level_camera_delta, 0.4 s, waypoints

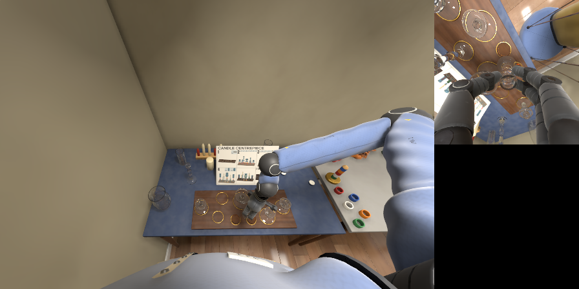R 175 791 269, -6 100 3, -59 -1 -81, 21, tips 0 -22 176, 15 20 178, -15 23 178. Base. Camera 985, 0 74 68, 100 0 0

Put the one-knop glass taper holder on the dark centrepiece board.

R357539504501500503485t500523490i500481493m500481493 B500500500
